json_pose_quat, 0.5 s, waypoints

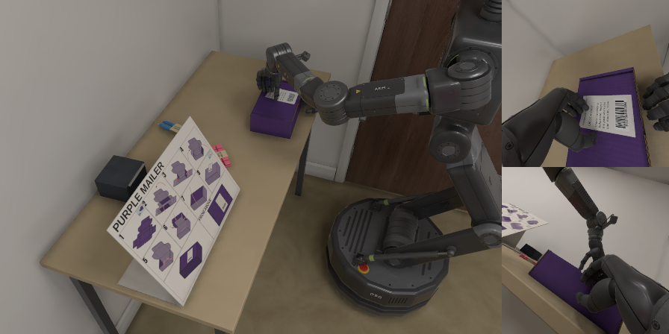R 461 -24 831, 76 45 -46, 40 24 89, 20, tips 15 29 125, 21 64 125, 4 64 125, -13 65 122, -28 67 109. L 591 6 880, -8 8 -99, -63 77 11, 48, tips 15 -16 124, 21 -77 126, 4 -79 125, -12 -79 122, -27 -80 109. Base. Camera 172 1201 1769, 27 -64 -71, -92 -40 1
{"right": {"position": [0.461, -0.024, 0.831], "rotation": [0.259, 0.424, 0.743, 0.449], "gripper": 0.020, "thumb": [0.015, 0.029, 0.125], "index": [0.021, 0.064, 0.125], "middle": [0.004, 0.064, 0.125], "ring": [-0.013, 0.065, 0.122], "little": [-0.028, 0.067, 0.109]}, "left": {"position": [0.591, 0.006, 0.880], "rotation": [0.023, 0.336, -0.940, -0.052], "gripper": 0.048, "thumb": [0.015, -0.016, 0.124], "index": [0.021, -0.077, 0.126], "middle": [0.004, -0.079, 0.125], "ring": [-0.012, -0.079, 0.122], "little": [-0.027, -0.080, 0.109]}, "base": [0.000, 0.000, 0.000]}

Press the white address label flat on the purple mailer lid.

{"right": {"position": [0.465, -0.024, 0.826], "rotation": [0.258, 0.424, 0.744, 0.448], "thumb": [0.015, 0.029, 0.124]}, "left": {"position": [0.588, 0.010, 0.872], "rotation": [0.031, 0.336, -0.939, -0.063], "thumb": [0.014, -0.016, 0.124], "index": [0.021, -0.078, 0.126], "middle": [0.005, -0.078, 0.127], "ring": [-0.012, -0.078, 0.122]}}
